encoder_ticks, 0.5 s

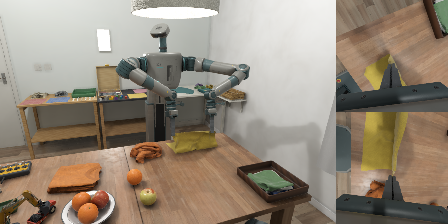R joints 96 18 -126 118 63 -61 19, 528 -65 131, 23 0 -97, 97 0 23, 2. L joints 86 45 -116 122 56 -66 159, 535 226 117, 24 0 -97, 92 -31 23, 2. Torso joints 782. Base. Camera 1727 -477 712, -91 28 -32, 30 96 0
3139,2254,616,3386,2762,1355,2264,2,3025,2564,727,3434,2685,1299,3855,2,782,0,0,2048

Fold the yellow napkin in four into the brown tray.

3068,2238,594,3468,2587,1264,2419,0,2869,2601,820,3502,2512,1216,3901,0,782,0,0,2048
